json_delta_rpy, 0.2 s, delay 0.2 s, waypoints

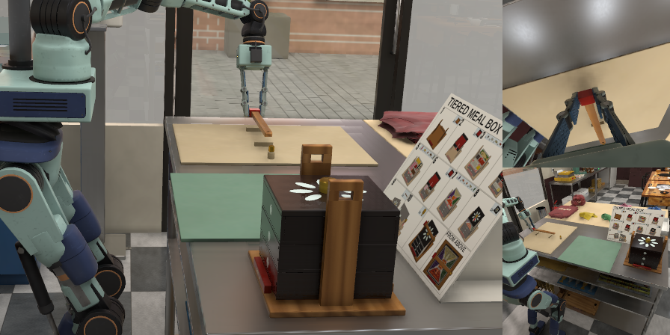R 539 359 64, 0 -35 -94, 100 0 0, 31. Base. Camera 185 -1966 578, 14 95 -28, 99 -14 5

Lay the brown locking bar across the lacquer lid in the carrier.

{"arm": {"position": {"x": -1.0, "y": -80.6, "z": 40.0}, "rotation": {"roll": 0.4, "pitch": 0.1, "yaw": 0.0}, "grip": 0.13}}
